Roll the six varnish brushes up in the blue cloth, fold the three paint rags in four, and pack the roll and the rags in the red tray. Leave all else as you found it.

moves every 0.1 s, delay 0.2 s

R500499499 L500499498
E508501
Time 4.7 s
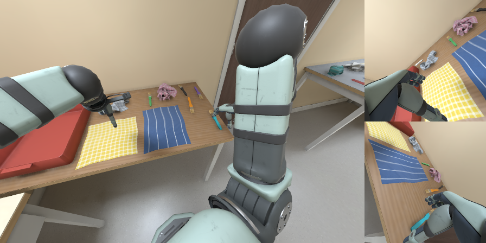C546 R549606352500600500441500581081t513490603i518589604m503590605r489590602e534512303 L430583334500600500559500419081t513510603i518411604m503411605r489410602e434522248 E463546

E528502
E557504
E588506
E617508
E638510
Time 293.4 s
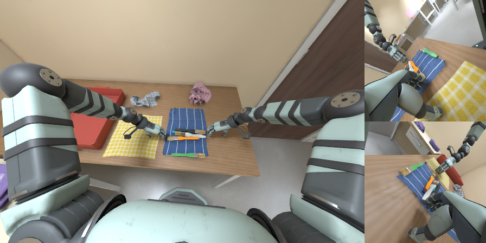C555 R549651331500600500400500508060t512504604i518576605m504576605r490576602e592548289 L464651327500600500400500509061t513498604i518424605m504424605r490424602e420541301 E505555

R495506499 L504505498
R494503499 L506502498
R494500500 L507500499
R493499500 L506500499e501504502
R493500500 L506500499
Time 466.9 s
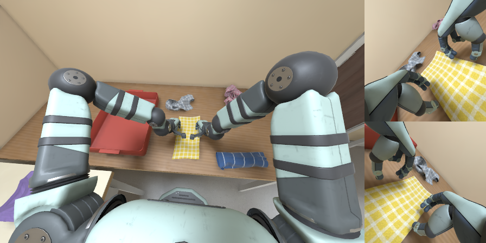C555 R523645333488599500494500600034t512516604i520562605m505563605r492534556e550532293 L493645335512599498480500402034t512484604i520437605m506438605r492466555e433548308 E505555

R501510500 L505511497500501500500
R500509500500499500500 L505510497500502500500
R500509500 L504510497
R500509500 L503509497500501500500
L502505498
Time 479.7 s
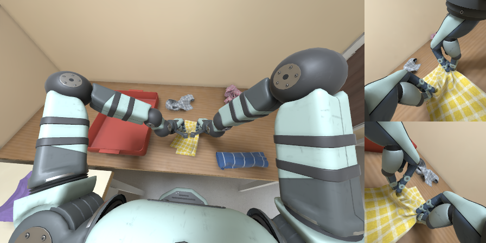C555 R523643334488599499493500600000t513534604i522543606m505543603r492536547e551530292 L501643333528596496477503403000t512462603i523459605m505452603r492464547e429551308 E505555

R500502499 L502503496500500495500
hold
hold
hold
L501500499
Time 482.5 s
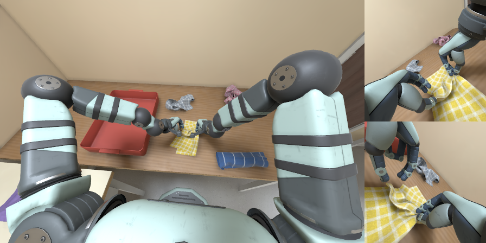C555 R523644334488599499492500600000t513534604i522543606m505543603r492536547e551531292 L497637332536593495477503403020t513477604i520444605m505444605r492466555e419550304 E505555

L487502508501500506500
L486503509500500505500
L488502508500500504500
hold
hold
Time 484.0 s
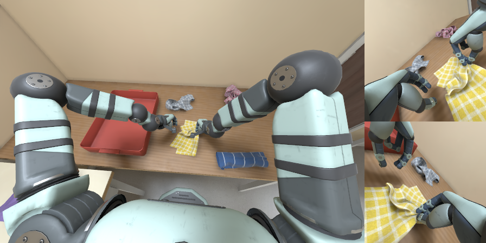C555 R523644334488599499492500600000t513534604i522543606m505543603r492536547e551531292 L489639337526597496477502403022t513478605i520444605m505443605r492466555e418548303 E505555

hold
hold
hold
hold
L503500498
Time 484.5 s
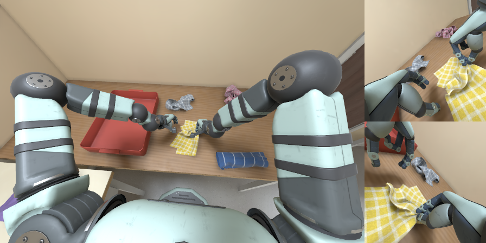C555 R523644334488599499492500600000t513534604i522543606m505543603r492536547e551531292 L489639337526597496477502403046t513490605i520431605m505432605r492466555e418548303 E505555

L507502498
L511503497
L512504497
L512505498
L511506498
L509507497
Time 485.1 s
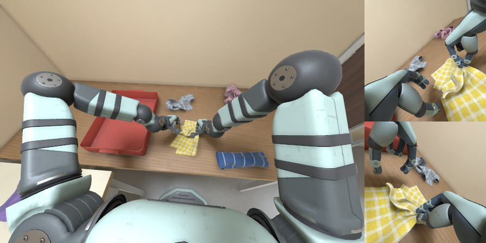C555 R523644334488599499493500600000t513534604i522543606m505543603r492536547e551531292 L493640336526597496477502403046t513490605i520431605m505432605r492466555e422548305 E505555

L508508498
L506509499
L505510499
L505511498
L504511499
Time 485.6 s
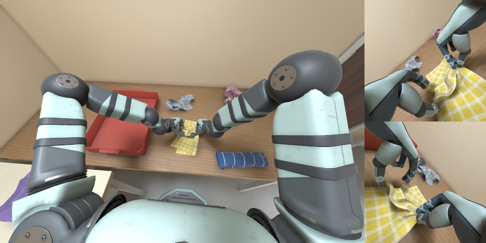C555 R523644334488599499493500600000t513534604i522543606m505543603r492536547e551531292 L498645336526597496477502403046t513490605i520431605m505432605r492466555e427551308 E505555

L502511499
L501511499e501512503
L501508499e500510502
hold
hold
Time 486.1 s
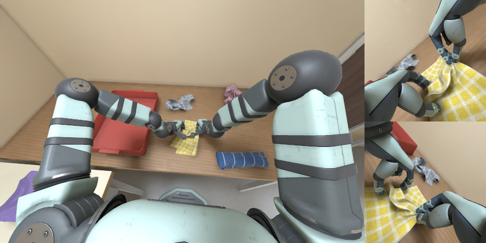C555 R523644334488599499493500600000t513534604i522543606m505543603r492536547e551531292 L499651336526597496477502403046t513490605i520431605m505432605r492466555e430557310 E505555

hold
hold
Lt500497500i500502500m500502500
L501500500t500494500i500505500m500505500
Lm500505500
L502499499t500495500i500505500m500505500
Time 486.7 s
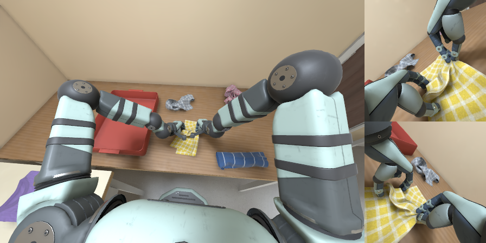C555 R523644334488599499492500600000t513534604i522543606m505543603r492536547e551531292 L500652336526597496477502403044t513489605i520432605m505433605r492466555e430558310 E505555

L502499499t500496500i500504500m500505500
L502500500t500496500i500504500m500505500
Lt500496500i500504500m500505500
L501499500t500496500i500504500m500505500
L501499500t500496500i500504500m500505500
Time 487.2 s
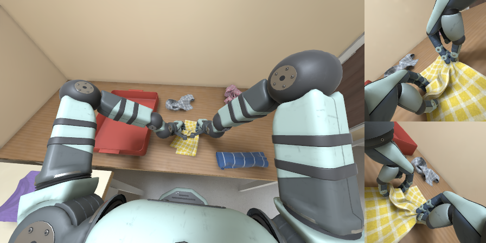C555 R523644334488599499493500600000t513534604i522543606m505543603r492536547e551531292 L500652336526597496477502403029t513482605i520439605m505441605r492466555e431558310 E505555

L502500500501500501500t500495500i500504500m500505500
L502500499t500495500i500504500m500506500
Lt500495500i500504500m500506500
L501499499t500495500i500504501m500506500
L501500500t500495500i500504501m500506500
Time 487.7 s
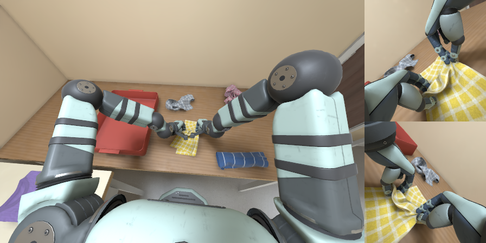C555 R523644334488599499493500600000t513534604i522543606m505543603r492536547e551531292 L501652336525597497477503403015t513475605i520445605m505449606r492466555e432558310 E505555

L502500500t500495500i500505500m500506500
Lt500495499i500508499m500506499
Lt500494499i500507499m500507499
Lt500494499i500507499m500507499
Lt500498499i499507499m500506499
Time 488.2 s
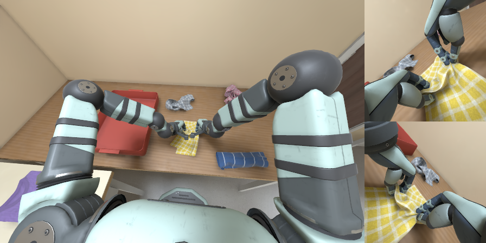C555 R523644334488599499492500600000t513534604i522543606m505543603r492536547e551531292 L502653337525597497477503403004t513470605i521452606m505456606r492466555e432558310 E505555

Li499507498m500502498
Lt499497499i499507498
Lt500488497i498505498m499507497
Lt501480494i497507497m498511495r500500498
Lt502475490i496510495m498513493
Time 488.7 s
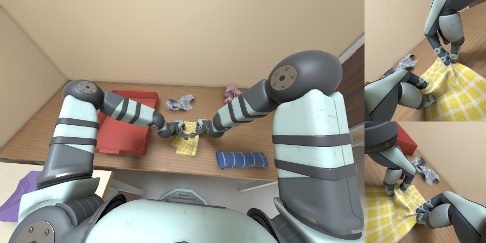C555 R523644334488599499492500600000t513534604i522543606m505543603r492536547e551531292 L502652337525597497477503403003t513473605i521457606m506458606r492466555e432558310 E505555

Lt502475490r500500497
hold
Lr500500498
L500499499r500500498
R501498499 L499496499r500500498
R501497499 L498492499r500500498
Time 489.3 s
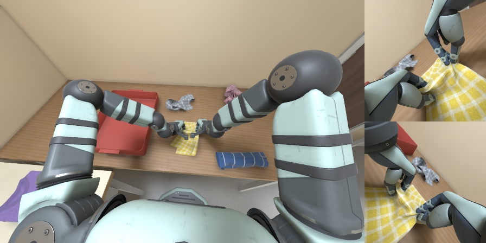C555 R523644334488599499492500600000t513534604i522543606m505543603r492536547e551531292 L501652337525597497477503403001t513471605i520456606m505459607r492466552e432558310 E505555

R501496499 L498488498499500500500r500500498
R501496499 L498486499r500499498
R502495499 L498486499r500499498
R502493499 L498485499
R501492499 L497485499500500501500r500499499
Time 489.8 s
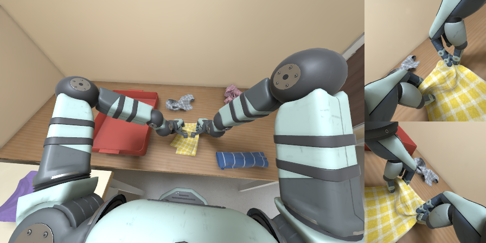C555 R524643334488599499493500600000t513534604i522543606m505543603r492536547e551530292 L500648336525597496477502403001t513471605i520456606m505459607r492466549e431554309 E505555

R501492499 L498484499500500502500
R501491499 L498485498500500503500
R501491499 L499486499500500504500
R501491499 L499488499501500503500
R501492499 L499490499501500502500
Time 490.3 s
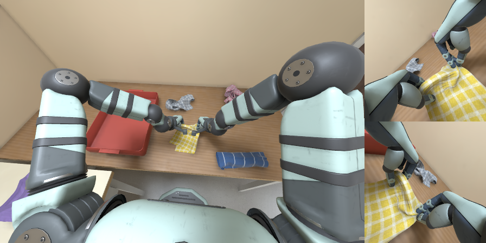C555 R524639334488599499492500600000t513534604i522543606m505543603r492536547e552527289 L499640336522597496477501403001t513471605i520456606m505459607r492464547e430547307 E505555

R501495499 L499493499
L500497499
hold
hold
R500499499
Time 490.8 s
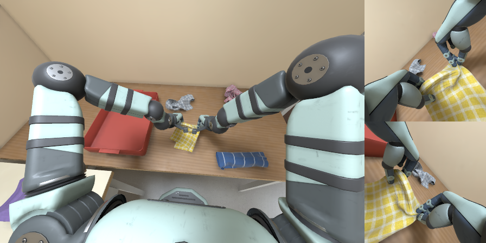C555 R525636334488599499493500600000t513534604i522543606m505543603r492536547e553525288 L498636336519598496477501403001t513471605i520456606m505459607r492464547e431543306 E505555

R500496499 L500496499
R500490499 L500489499500500501500
R500483499501499500500 L500483498
R501479498 L500479498500501502500e497489495
R501477499 L499478499
R500478500 L500477499500500501500
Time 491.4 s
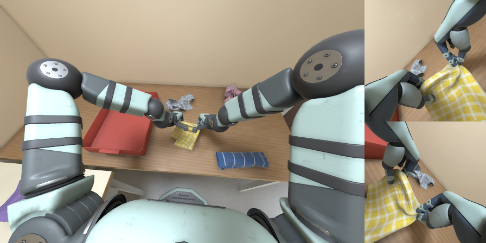C555 R524632334488599499492500600000t513534604i522543606m505543603r492536547e554522285 L498632336518598496477501403001t513471605i520456606m505459607r492464547e431540304 E505555

R500479499 L500478499500500501500
R501480499 L500480499500500502500
R501484499 L500484498
R500491499 L500491499
hold
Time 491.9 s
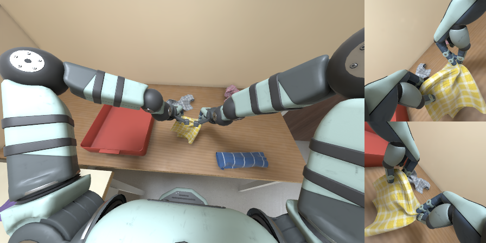C555 R525621334488599500492499600000t513534604i522543606m505543603r492536547e555514278 L498621336515599496476500403001t513471605i520456606m505459607r492464547e430533301 E505555

hold
L500500499
hold
hold
R501500498 L500499498
